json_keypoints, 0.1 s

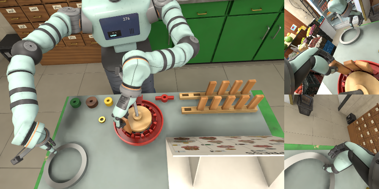R 612 -347 59, 24 17 -96, -78 -55 -29, 31, tips 13 17 105, 20 61 105, 6 61 105. L 609 -38 182, -1 0 -100, -77 64 1, 8, tips 13 -30 104, 20 -50 106, 5 -51 105. Base. Camera 892 25 686, -60 2 -80, 15 98 -8
{"right": {"points": [583.2, -367.4, 174.2, 631.5, -333.2, 66.7, 591.5, -361.2, 51.9], "thumb": [12.7, 17.3, 104.6], "index": [20.2, 61.0, 105.3], "middle": [5.6, 61.0, 105.1]}, "left": {"points": [610.1, -38.5, 301.7, 598.4, -29.0, 181.8, 620.2, -47.1, 181.6], "thumb": [12.5, -29.6, 104.5], "index": [20.0, -49.9, 105.7], "middle": [4.9, -51.3, 104.9]}, "base": [0.0, 0.0, 0.000]}

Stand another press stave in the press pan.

{"right": {"points": [583.1, -366.9, 174.4, 631.4, -332.8, 67.0, 591.6, -360.7, 52.2], "thumb": [12.5, 16.9, 104.5], "index": [20.2, 61.3, 105.3], "middle": [5.6, 60.9, 105.1]}, "left": {"points": [610.3, -36.8, 299.7, 602.2, -30.4, 179.7, 617.6, -43.2, 179.7], "thumb": [13.5, -37.0, 102.4], "index": [19.6, -46.5, 104.5], "middle": [5.6, -49.9, 104.3]}, "base": [0.1, -0.1, 0.000]}
